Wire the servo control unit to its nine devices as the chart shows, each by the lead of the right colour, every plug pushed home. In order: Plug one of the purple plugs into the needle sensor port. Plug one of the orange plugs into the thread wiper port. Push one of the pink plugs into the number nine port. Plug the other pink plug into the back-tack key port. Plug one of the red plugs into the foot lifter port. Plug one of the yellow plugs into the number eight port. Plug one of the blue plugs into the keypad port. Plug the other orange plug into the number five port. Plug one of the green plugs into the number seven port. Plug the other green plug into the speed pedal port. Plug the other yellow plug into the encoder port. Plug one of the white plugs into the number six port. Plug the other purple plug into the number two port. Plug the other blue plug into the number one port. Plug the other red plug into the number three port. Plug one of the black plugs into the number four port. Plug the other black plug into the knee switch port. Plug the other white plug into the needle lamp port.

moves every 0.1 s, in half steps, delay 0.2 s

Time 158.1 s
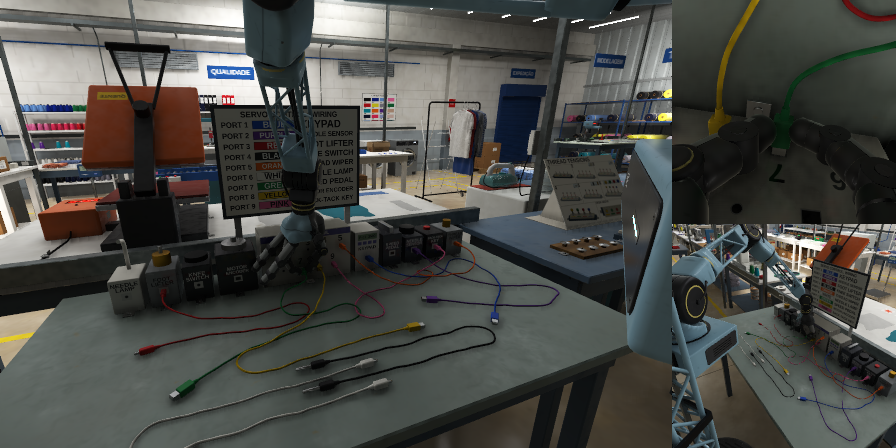C517 R478596458495599516411503454009t500482675i530622660m500514677r470625656e487447365

R492500519
R492500517
hold
hold
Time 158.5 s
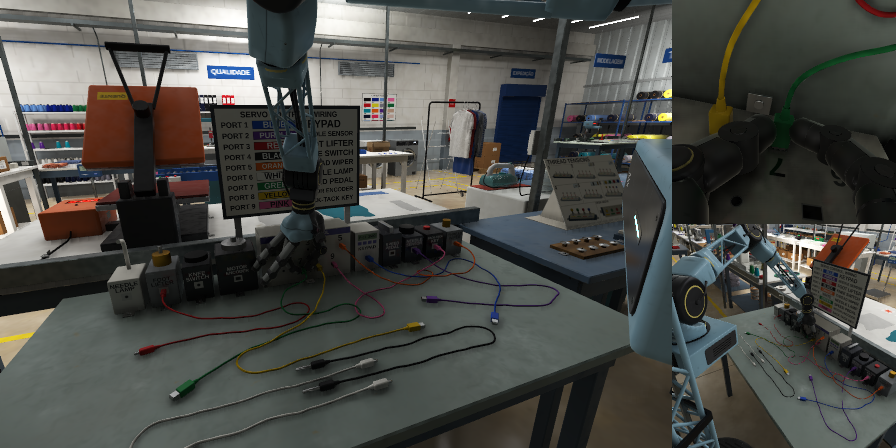C517 R478596460494599516413502450009t500482675i530622660m500514677r470625656e488447366

R498496502t500520491i500504496m500471485
R501490492t500507497i500502499m500489496
R506476479502496500500t500499500i500501500m500500501
R514462464500494500500m500501500
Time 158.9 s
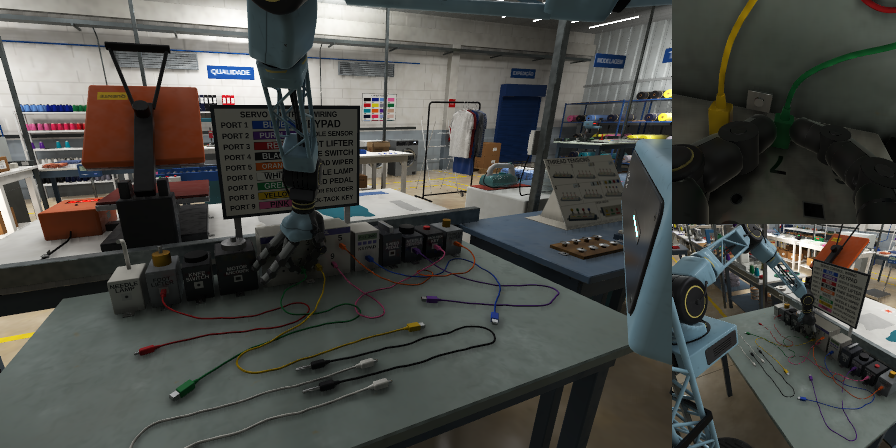C517 R478596460493598516413502450009t500482675i530621660m500514677r470625656e488446365

R522456447500484500500
R524458435500472500500t500493501i500501499m500508500
R513462412498458500500m500508500r500499501
R499468395498450498500i500503497e534414484
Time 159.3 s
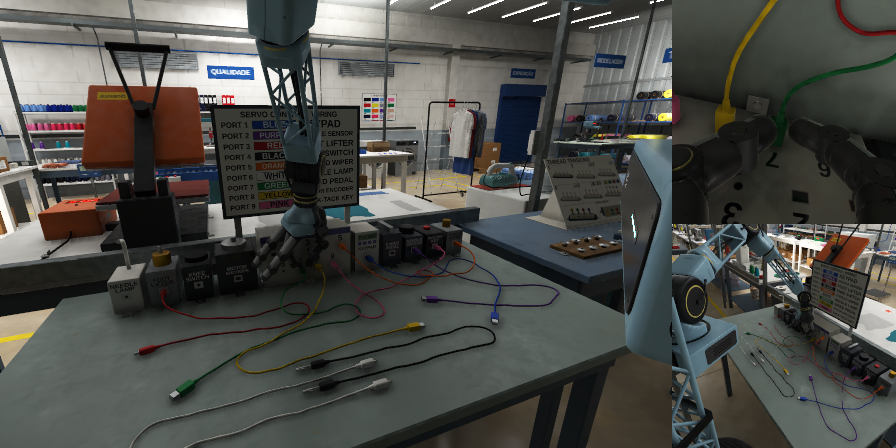C517 R481589452492598516418503443010t500482675i530621660m500515678r470625656e491433361

R475480392500442498500e528430482
R457492396500438498500i500503497
R446500402498436498500i500504496
R444500406498436498500
